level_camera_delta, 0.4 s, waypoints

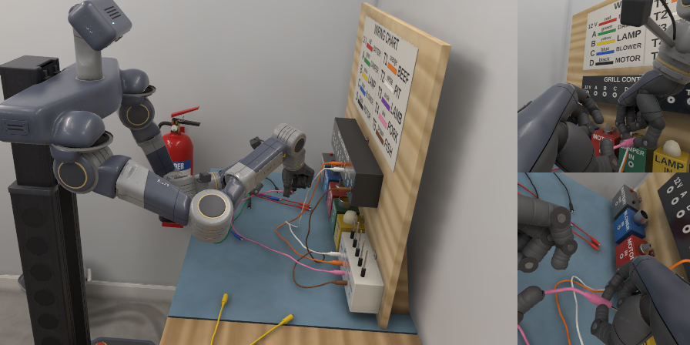R 134 627 1229, -1 100 -3, 41 3 91, 0, tips 19 36 105, 19 56 107, 7 45 63, -10 43 56, -22 42 51. L 61 592 1242, 93 37 -4, -30 69 -66, 11, tips 17 -28 106, 18 -65 108, 6 -43 74, -10 -40 66, -22 -39 59. Base. Camera 786, 3 41 91, 100 -7 0

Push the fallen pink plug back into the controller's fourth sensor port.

R500500500500500500501t502514493i503486491m500500500r500500500l500500500 L551528500488500487499i500500500m500500500r500500499l500500499 B500500500
